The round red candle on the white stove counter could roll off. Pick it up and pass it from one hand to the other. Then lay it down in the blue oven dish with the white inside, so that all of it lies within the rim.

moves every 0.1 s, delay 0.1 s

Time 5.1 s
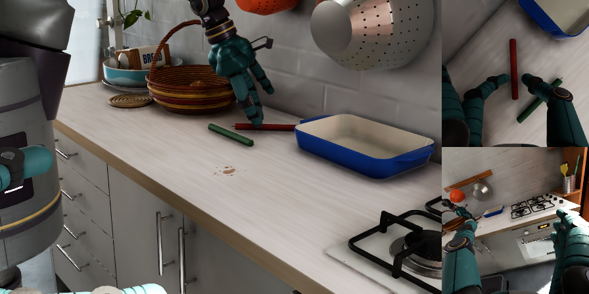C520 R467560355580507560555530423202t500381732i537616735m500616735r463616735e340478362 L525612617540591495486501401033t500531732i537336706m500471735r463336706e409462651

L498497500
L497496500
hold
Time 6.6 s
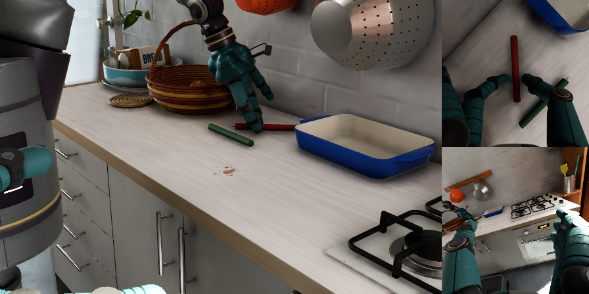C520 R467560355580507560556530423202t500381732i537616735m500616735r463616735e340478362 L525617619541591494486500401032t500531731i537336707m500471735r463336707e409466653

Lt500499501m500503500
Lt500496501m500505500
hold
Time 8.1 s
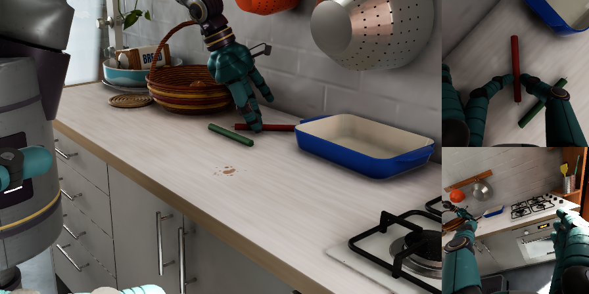C520 R467560355580507560556530423202t500381732i537616735m500616735r463616735e340478362 L525617618541591493486499401012t500525731i537343713m500485734r463343713e409466653

Li500510508r500510508
Li500511507r500511507
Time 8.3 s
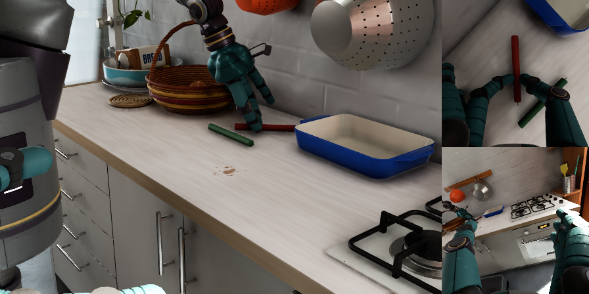C520 R467560355580507560555530423202t500381732i537616735m500616735r463616735e340478362 L525617618541591493486499401012t500525731i537348717m500485734r463348717e409466653

Li500510507r500510507
Li500507505r500508505
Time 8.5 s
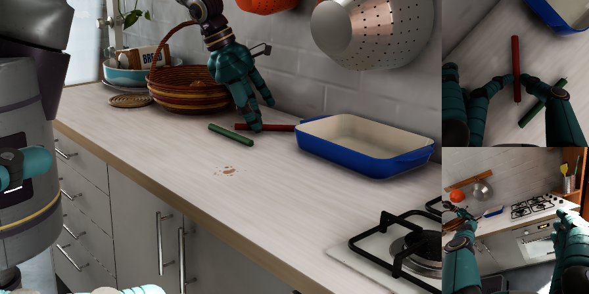C520 R467560355580507560555530423202t500381732i537616735m500616735r463616735e340478362 L525617618541591494486499401012t500525731i537356723m500485734r463355722e409466653

R500498502t500502500i500498500m500498500r500498500 L498502503i500509505r500510506
R502499508497499500500t500508500i500492500m500492500r500492500 L498498502i500503501r500507504
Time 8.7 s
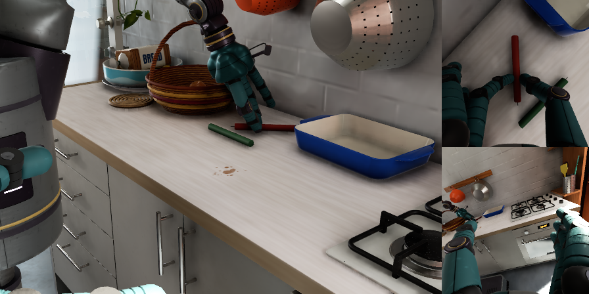C520 R467560355580507560555530423202t500381732i537616735m500616735r463616735e340478362 L524617619541591494486500401012t500525731i537359725m500485734r463357723e409466653

R505499516494498499500t500511500i500488500m500488500r500488500 L498492501501501500500r500507504e498496499
R510499527491496499500t500510500i500489500m500489500r500489500 L498480497500502499500i500504502r500507504e497485494
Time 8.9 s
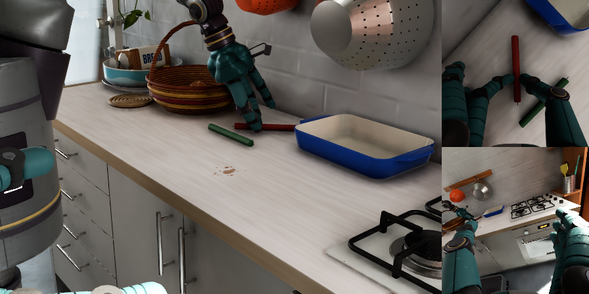C520 R467560357579508560556528422196t500386732i537610735m500610735r463610735e341476362 L524617619541591495486501401012t500524731i537364727m500484734r463361726e408465653

R514499536488494499500t500508499i500489499m500489499r500489499 L497469493500503498500t500483494i500508504m500526488r500507503e494473490
R517501542485493499500t500507499i500489499m500489499r500489499 L496459487501506497500t500486495i500508504m500522490r500505503e492461484
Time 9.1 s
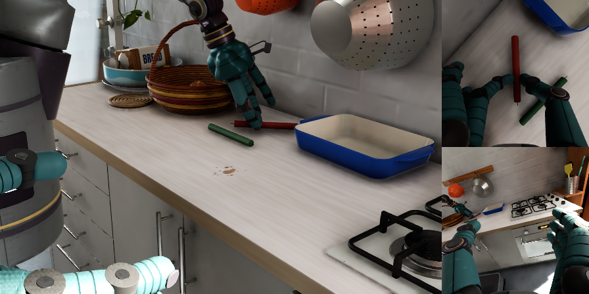C520 R470560364578511562559522422182t500393732i537603735m500603735r463603735e343473363 L524612618541591494484501401012t500524731i537365728m500484734r463366728e407460651

R517503545484493499500t500506500i500489500m500489500r500489500 L495453482501509496500t500484494i500505502m500525489r500505502e490454479
R518503546484493500500t500507500i500488500m500488500r500488500 L494450478501511495500t500481493i500505502m500527487r500505502e489450474
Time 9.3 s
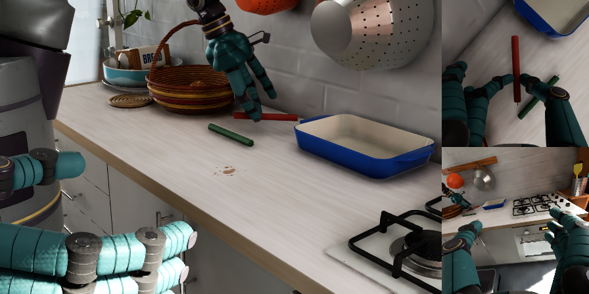C520 R474561373575517564563513423169t500397732i537595734m500595734r463595734e345468365 L524603615543590494479503402012t500524732i537370730m500484734r463369730e405451646

R519503547484492500500t500508500i500487500m500487500r500487500 L493451474501513495500t500481492i500505502m500529486r500502501e487455474
R519503547483492500500t500509500i500488500m500488500r500488500 L492454469500514496500r500503501e483466478
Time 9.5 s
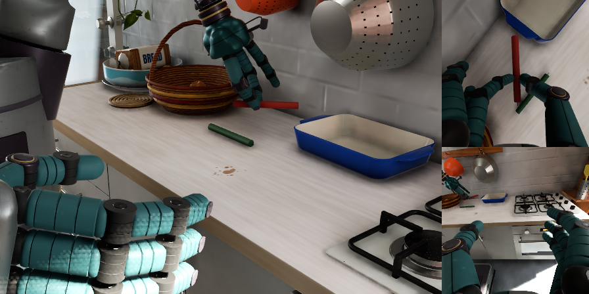C520 R478563383572523565566504425158t500401732i537588735m500588735r463588735e348463367 L523593610545589491472505404012t500524731i537373731m500484734r463373731e402440640

R519504547483492499500t500509499i500488500m500488500r500488500 L492458465500515496500r500503501e475484487
R519503547484493499500t500510499i500487500m500487500r500487500 L492463461499516497500
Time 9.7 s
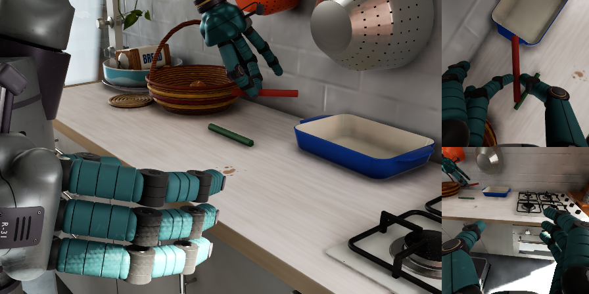C520 R482564392569530566570494429145t500406732i537580734m500580734r463580734e352458369 L521584603546588488463507408012t500524731i537375732m500484734r463374732e398434636

R518504547484493500500t500510500i500488500m500488500r500488500 L492469457499518497500
R519502547483493500500t500511500i500488500m500488500r500488500 L492478452498519499500
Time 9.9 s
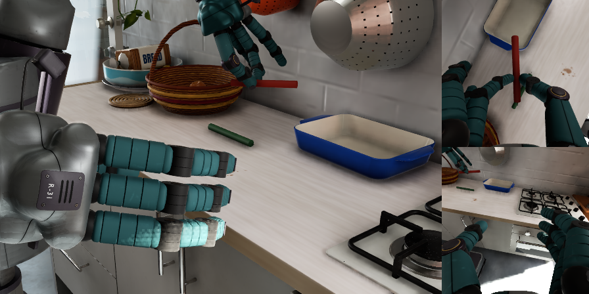C520 R486566402566536566574486434131t500412732i537572734m500572734r463572734e355455372 L520577595546587484453509412012t500524731i537375732m500484734r463376732e393435636

R519502547483493500500t500512500i500488500m500488500r500488500 L493488449497519501500
R519502548483493500500t500512500i500488500m500488500r500488500 L494499447496518503500
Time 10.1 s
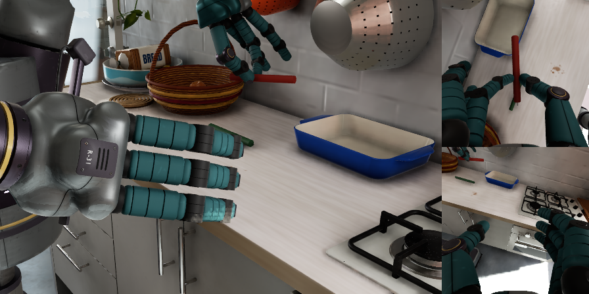C520 R490567412563543564577477440119t500418732i537565734m500565734r463565734e359450375 L518573585544587478441509419012t500524731i537375732m500484734r463376732e393439638

R519501548483493499500t500512500i500488500m500488500r500488500 L496508447496517504500
R518500548483493499500t500511500i500488500m500488500r500488500 L497517448497516506500
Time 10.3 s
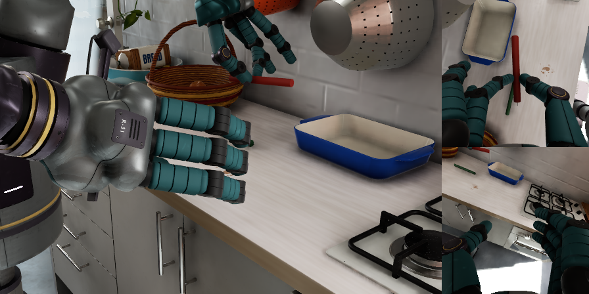C520 R494568422560550562580470447104t500425732i537557734m500557734r463557734e364446379 L518574574539588471432506427012t500524731i537375732m500484734r463376732e399443642

R517501548484493499500t500512500i500488500m500488500r500488500 L498522450497515507500e561517510
R517500546484493499500t500512500i500489500m500489500r500489500 L501523453497513507500e566512503
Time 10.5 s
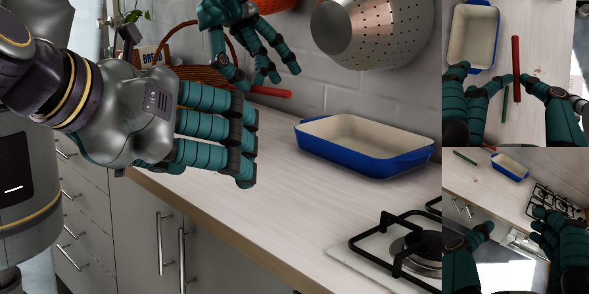C520 R498569432558557559582463456090t500432732i537550734m500550734r463550734e369442383 L517578563531589466424501435012t500524731i537376732m500484734r463376732e412446644

R515499544485494499500t500512500i500495500m500495500r500495500 L502523457498512507500e566515501
R514498543485494499500t500512500i500496500m500496500r500496500 L504521458498512506500e565522500
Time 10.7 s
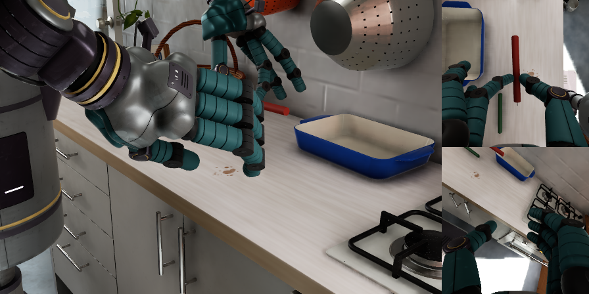C520 R501570441555563555583458464076t500439732i537543734m500543734r463543734e374438388 L518584553523590462419496442012t500524731i537376732m500484734r463376732e426449644

R513499542486494499500t500512500 L506520459499512505500e562531500
R515500544485493499500t500512500 L509515458499513505500e560540500
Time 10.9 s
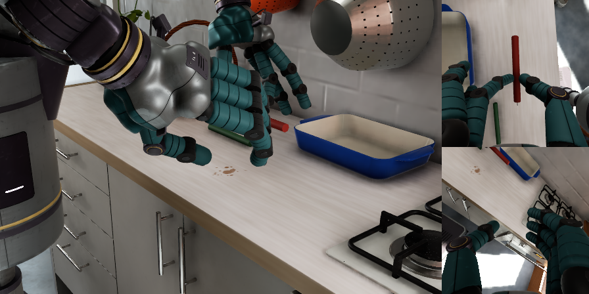C520 R504570450554567551584454472068t500446732i537542734m500542734r463542734e380434394 L519589544515590459414491450012t500524731i537376732m500484734r463376732e438455645

R516501546484493499500t500502500i500498500m500498500r500498500 L513508456499515504500e561538494
R517499548484493498500t500506498i500496499m500496499r500496499 L514499459499514502500e554527488
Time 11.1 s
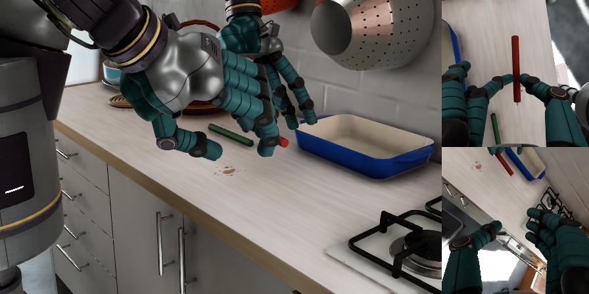C520 R508571459552572546585450482060t500452732i537541734m500541734r463541734e387430402 L521592535507590457410487459012t500524731i537376732m500484734r463376732e451464644

R516500545485494499500t500504500i500501500m500501500r500501500e537480552 L512493467500511501500
R513500542486494499500t500505499i500499500m500499500r500499500e535482556 L509489477500508499500
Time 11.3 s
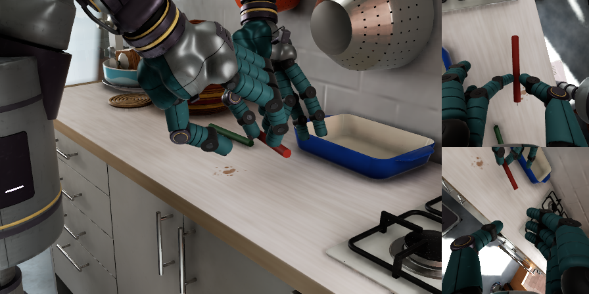C520 R512572468551576540585447491057t500454731i537539734m500539734r463539734e394426412 L525593527500590456406485468012t500524731i537376732m500484734r463376732e460468642

R512500539487494499500t500501501i500502501m500502501r500502501e533482560 L506488485499506498500t500482493
R512501538487495499500e532484563 L503490492499504498500t500487495i500502501m500521490r500502501
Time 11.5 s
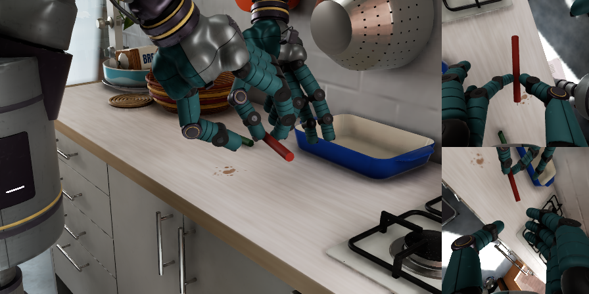C520 R515573477550579536584446500055t500456731i537540734m500540734r463540734e400422423 L527591523498590456405485473012t500524731i537376732m500484734r463376732e464468640

R514503537487495499500t500500501i500501500m500501500r500501500 L501493495t500491497i500504502m500515493r500504501
R515505537487495499500t500501500 Lt500492498i500502501m500514494r500502501
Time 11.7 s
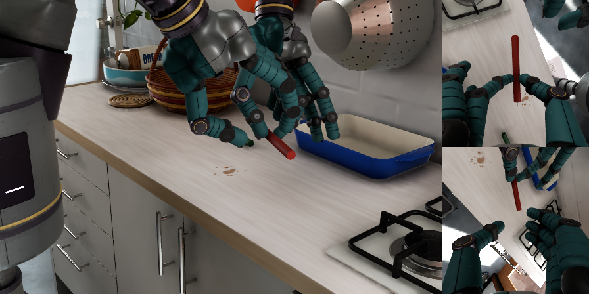C520 R517574484550581531584446508057t500456732i537540735m500540735r463540735e405420435 L528589521497590456404485476012t500524731i537376733m500484734r463376733e465468639

R515507535488496499500 L499498499499500499500
R514508530490497499500 Li500499499r500498499
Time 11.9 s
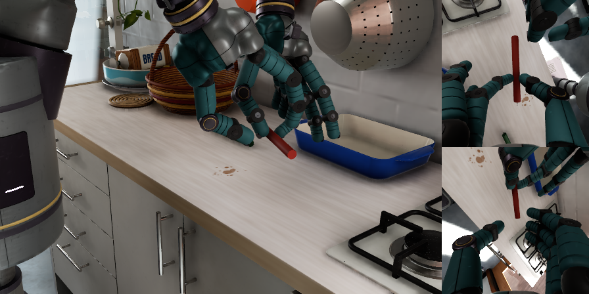C520 R521575491549583526583446516056t500456732i537540734m500540734r463540734e410418448 L528589521498590456404486476013t500525732i537378734m500484734r463378733e465468639

R511509522492498499500 Li500498499
R508509512495499499500
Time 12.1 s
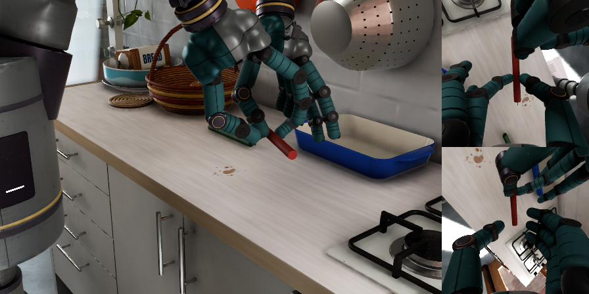C520 R524577497549584522582447521056t500456732i537541734m500541734r463541734e414418459 L528589521498590456404486476013t500525732i537378733m500484734r463378733e465468639

R504507505
R501503501
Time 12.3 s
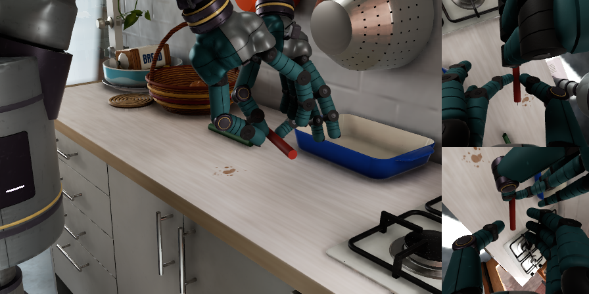C520 R526580499549585520582447523056t500456732i537541734m500541734r463541734e416419462 L528589521498590456404486476013t500525732i537377733m500484734r463377732e465468640

hold
hold
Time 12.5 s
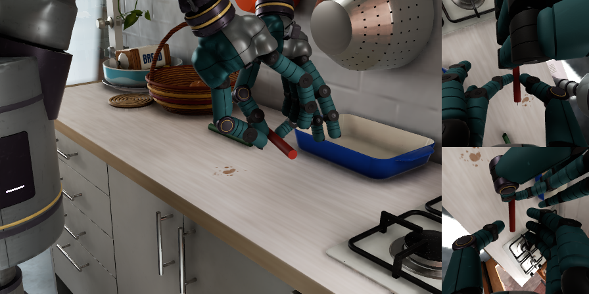C520 R526580499549585520582447523056t500456732i537541734m500541734r463541734e416420463 L528589521498590456404486476013t500525732i537376733m500484734r463377732e465468640

R498498501 L499498501
hold
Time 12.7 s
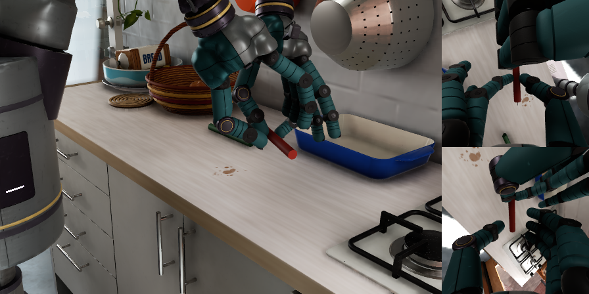C520 R526580500549585520582447523056t500456732i537541734m500541734r463541734e416420463 L528589521498590456404486476013t500525732i537376733m500484734r463377732e465468640

hold
R497497500
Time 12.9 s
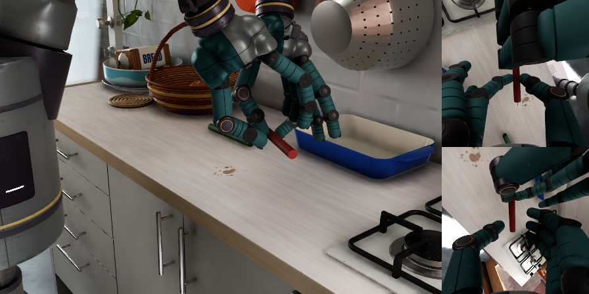C520 R526580500549585519582447523056t500456732i537541734m500541734r463541734e416420463 L528589521498590455404486476013t500525732i537376733m500484734r463377732e465469640

hold
hold
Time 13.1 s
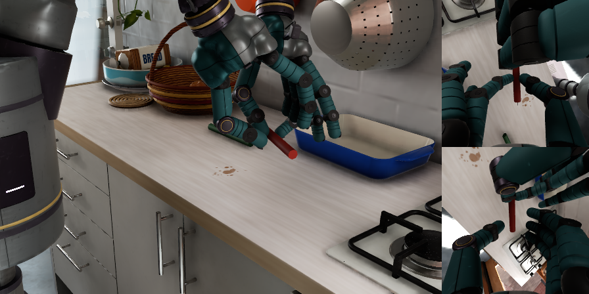C520 R526580500550585519582447523056t500456732i537541734m500541734r463541734e415419463 L528589521498590455404486476013t500525732i537376733m500484734r463377732e465469640

hold
hold
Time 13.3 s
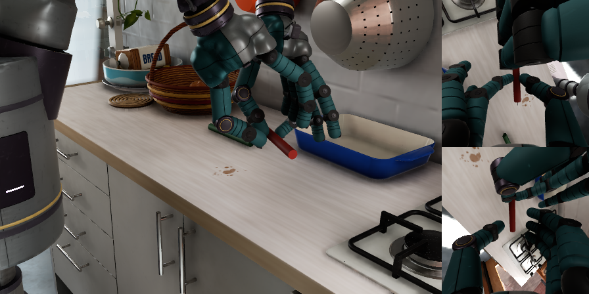C520 R526580500550585520582447523056t500456732i537541734m500541734r463541734e415419463 L528589521498590456404486476013t500525732i537376733m500484734r463377732e465469640

R501505501t500505500i500495500m500495500r500495500
R503512501499500500500
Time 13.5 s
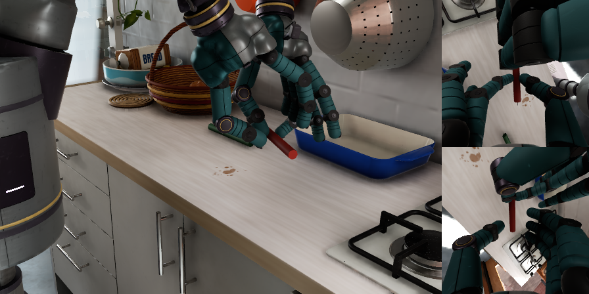C520 R526581500550585519582447523054t500457732i537540734m500540734r463540734e416420463 L528589521498590456404486476013t500525732i537376733m500484734r463377732e465469640

R505518502498500499500t500505500r500495500
R506518503t500505500i500495500m500495500r500495500
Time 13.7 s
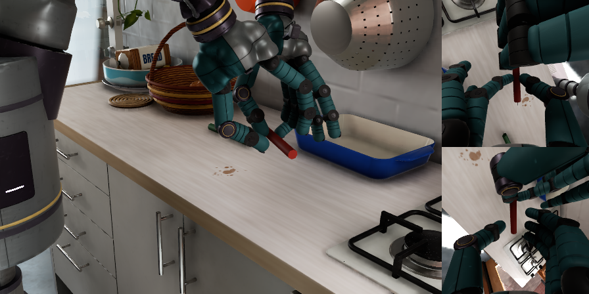C520 R528585500549585519582447524047t500461732i537536734m500536734r463536734e419423464 L528589521498590456404486476013t500525732i537376733m500484734r463377732e465468640

R504516502t500505500i500495500m500495500r500495500
R502510501t500502500i500499500m500499500r500499500
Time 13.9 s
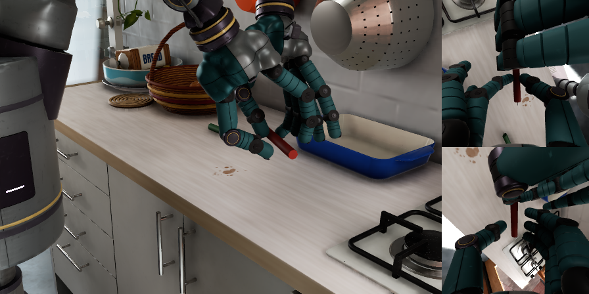C520 R529589501550585518581447524041t500464732i537533734m500533734r463533734e422425465 L528589521498590456404486476013t500525732i537376733m500484734r463377732e465468640

R500504500499500499500t500507498i500497499m500497499r500497499
Rt500502500i500499500m500499500r500499500
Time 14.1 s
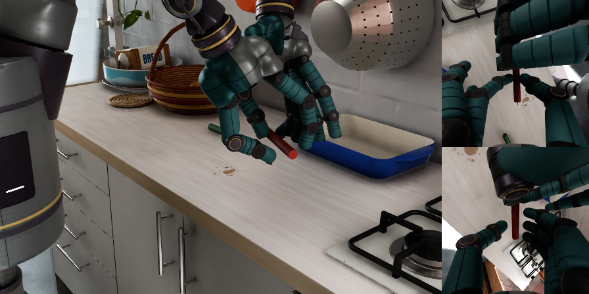C520 R529590501550585518581447524039t500465731i537533734m500533734r463532734e423427465 L528589521498590456404486476013t500525732i537376733m500484734r463377732e465468640

Rt500505499i500497500m500497500r500497500
Rt500499501i500500501m500500501r500500501
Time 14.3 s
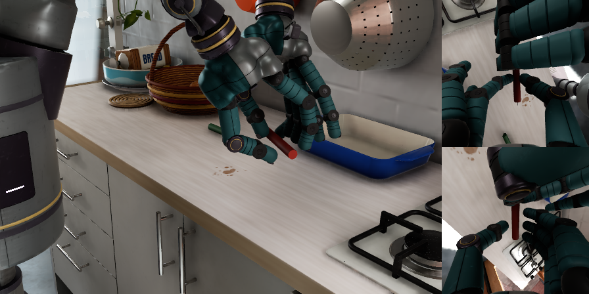C520 R529590501550585517581447525035t500468731i537531734m500531734r463531734e423426465 L528589521498590456404486476013t500525732i537376733m500484734r463377732e465468640

Rt500501501i500499501m500499501r500499501
Rt500503501i500495500m500495500r500495500
hold
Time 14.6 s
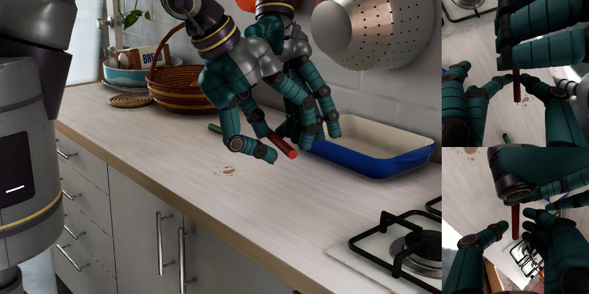C520 R529590501550585517581447525033t500468732i537530735m500530735r463530735e423426466 L528589521498590456404486476013t500525732i537376733m500484734r463377732e465469640

Rt500505500i500494500m500494500r500494500
Rt500505500i500495500m500495500r500495500
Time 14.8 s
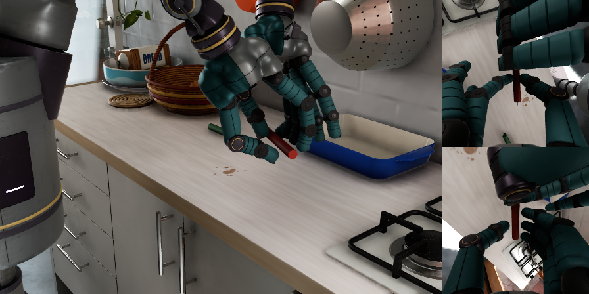C520 R529590501550585517581447525027t500471732i537526735m500526735r463526735e423426466 L528589521498590456404486476013t500525732i537376733m500484734r463377732e465469640

Rt500505500i500495500m500495500r500495500
Rt500501500i500500499m500499500r500495500
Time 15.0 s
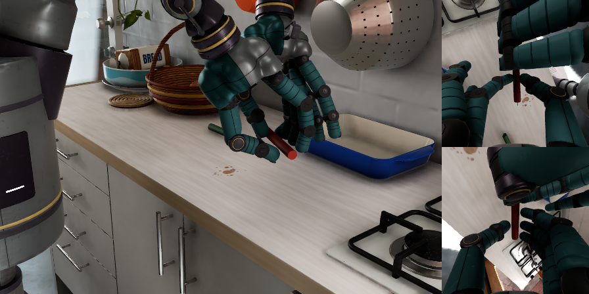C520 R529590501550585517581447525023t500473732i537524735m500524735r463523735e423426466 L528589521498590456404486476013t500525732i537376733m500484734r463377732e465469640

Rt500504498i500497499m500498499r500498499
Rt500512496i500494498m500494498r500495498
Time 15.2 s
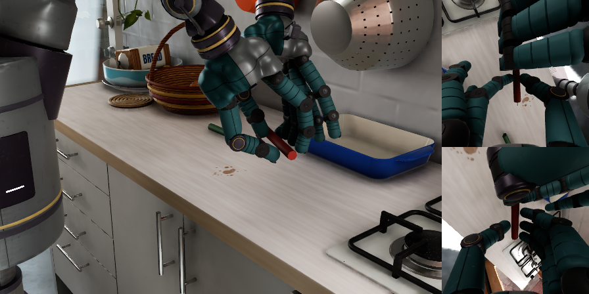C520 R529590501550585517581447525023t500472732i537525735m500524735r463522735e423426466 L528589521498590456404486476013t500525732i537376733m500484734r463377732e465469640

Rt500519492i500490496m500491496r500492496
Rt500521491i500489496m500490496r500491496
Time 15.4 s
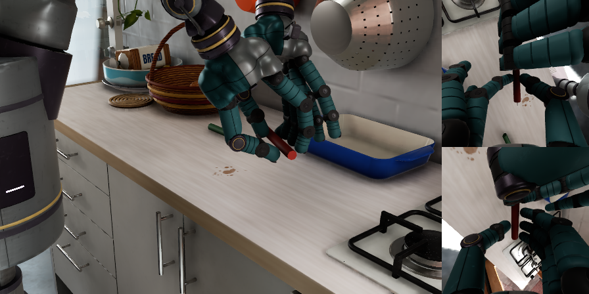C520 R529590501550585517581447525021t500474732i537524734m500523734r463522734e423426466 L528589521498590456404486476013t500525732i537376733m500484734r463377732e465469640

Rt500520492m500490497r500490497
Ri500489497m500490497
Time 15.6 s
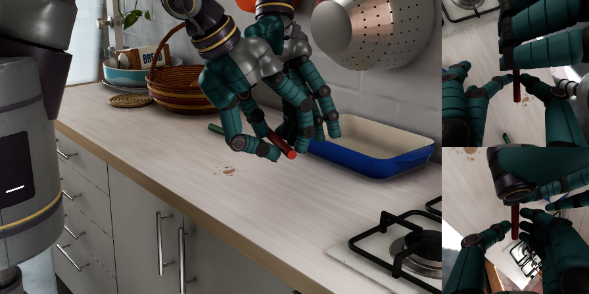C520 R529590501550585517581447525020t500474731i537523734m500522734r463522734e423426466 L528589521498590456404486476013t500525732i537376733m500484734r463377732e465469640

hold
hold
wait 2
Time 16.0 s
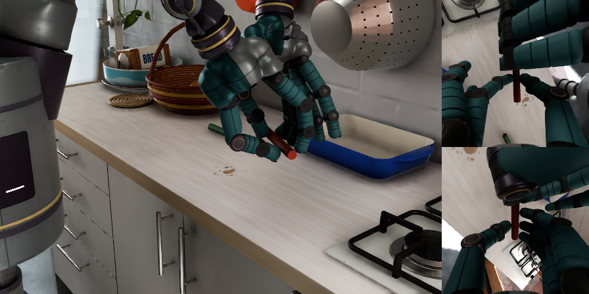C520 R529590501550585517581447525020t500475731i537523734m500522734r463521734e423426466 L528589521498590456404486476013t500525732i537376733m500484734r463377732e465469640

hold
R498498500500500500500 Lt500489496m500517493r500499500
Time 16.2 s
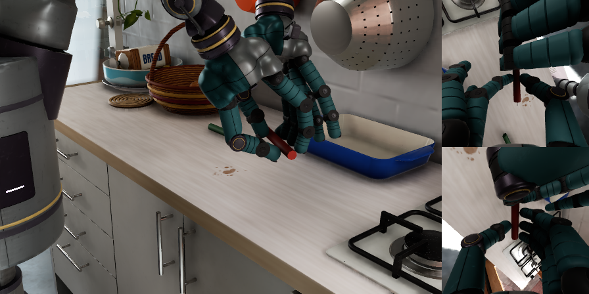C520 R529590501550585517581447524019t500475731i537523734m500522734r463521734e423426466 L528589521498590456404486476013t500525732i537376733m500484734r463377732e465469640

Lt500487495m500520491
Lt500485494m500523489
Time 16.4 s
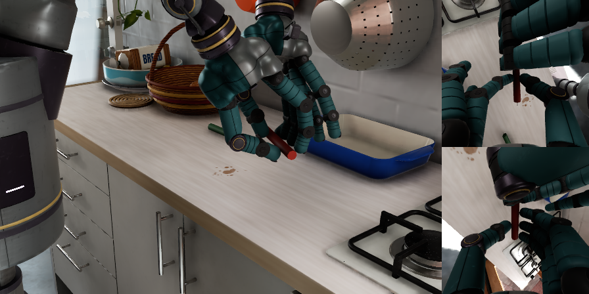C520 R529590501550585517581447524019t500475731i537523734m500522734r463521734e423426466 L528589521498590456404486476013t500525732i537376733m500484734r463376732e465469640

Lt500483493m500526488
Lt500481492m500528486
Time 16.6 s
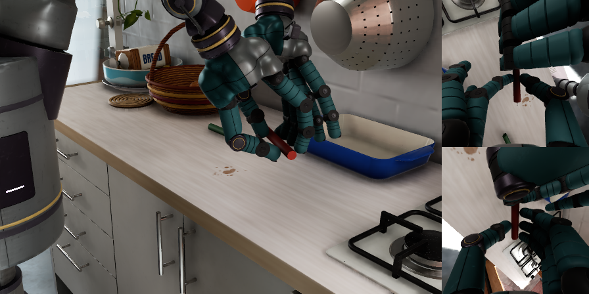C520 R529590501550585517581447524019t500475731i537523734m500522734r463521734e423426466 L528589521498590456404486476012t500525732i537376733m500484734r463376732e465469640

Lt500480492m500529486
Lt500490497m500515494
Lt500501500m500500501
